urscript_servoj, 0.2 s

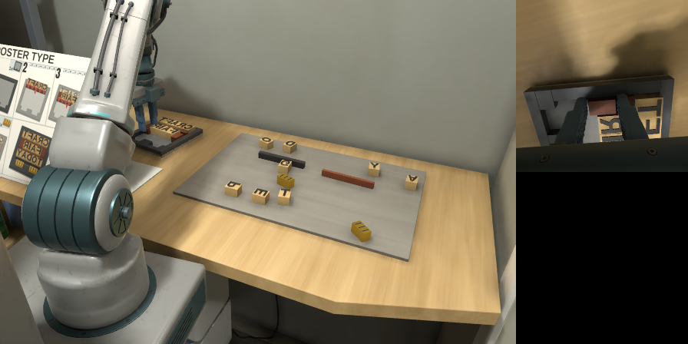R joints -8 47 24 79 -21 58 -37, 620 235 31, 1 0 -100, 96 -27 1, 33. Torso joints 485. Base. Camera -306 -354 503, 83 24 -51, 28 -96 2
servoj([-0.1456, 0.8218, 0.4198, 1.3797, -0.3671, 1.0140, -0.6539])
rq_move(178)
set_torso([0.485])
set_base([0.000, 0.000, 0.0000])

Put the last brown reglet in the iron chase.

servoj([-0.1453, 0.8188, 0.4207, 1.3782, -0.3661, 1.0180, -0.6548])
rq_move(152)
